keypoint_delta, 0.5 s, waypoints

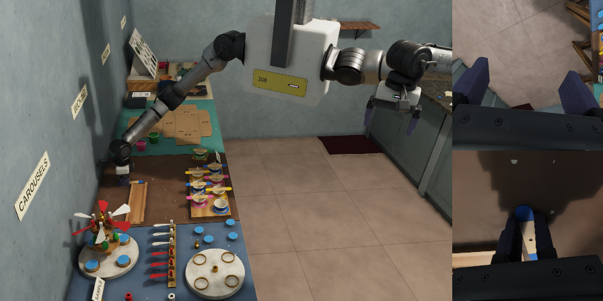R -432 988 1311, 0 100 0, -20 0 98, 20. L 432 416 823, 0 100 0, -88 0 47, 94. Base. Camera 1000, 1 53 85, 100 -3 0

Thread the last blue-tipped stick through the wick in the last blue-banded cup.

R522418490498501504501501495 B500500500
